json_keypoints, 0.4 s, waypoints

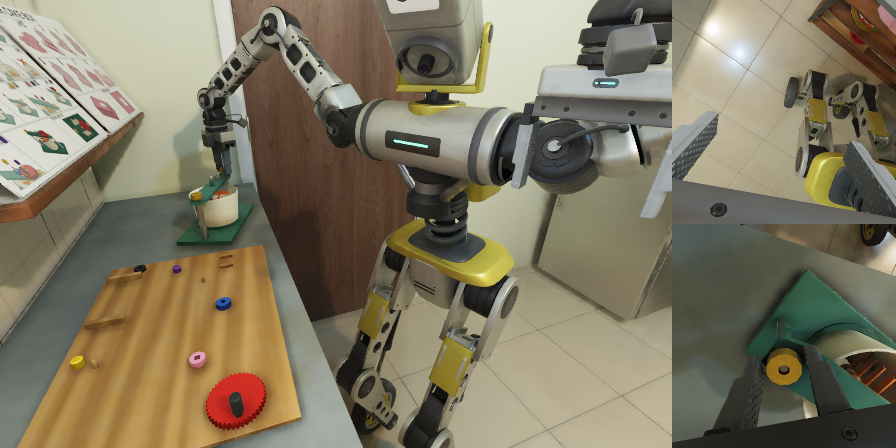R 193 -644 142, 1 0 -100, -12 99 0, 36. L 195 281 309, 0 0 -100, 0 -100 0, 110. Base. Camera 613 359 441, -59 -67 -44, -74 67 -3
{"right": {"points": [192.4, -644.9, 262.0, 196.8, -672.1, 141.9, 190.0, -616.8, 142.0]}, "left": {"points": [195.0, 281.0, 429.2, 195.0, 216.0, 309.2, 195.0, 346.0, 309.1]}, "base": [0.0, 0.0, 0.000]}

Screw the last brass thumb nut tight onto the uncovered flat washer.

{"right": {"points": [192.7, -644.5, 262.2, 217.1, -659.4, 142.4, 170.3, -629.0, 142.1]}, "left": {"points": [195.4, 280.2, 429.2, 195.4, 215.2, 309.2, 195.4, 345.2, 309.2]}}
